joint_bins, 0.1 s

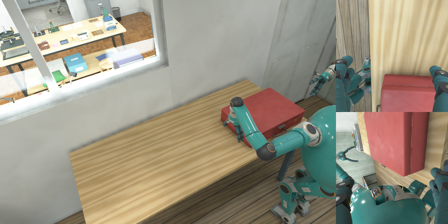R joints 107 123 -88 121 -14 66 -87, 355 -269 230, 3 87 -50, -5 -50 -87, 126, tips 0 -75 146, 12 74 147, -12 74 147. L joints 140 121 -94 107 -74 108 14, 357 498 242, 0 1 -100, 100 -4 0, 126, tips 0 75 145, 12 -74 146, -12 -74 146. Torso joints 396. Base. Camera -330 1267 1334, 67 -33 -67, -51 -85 -9

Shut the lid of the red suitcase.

done
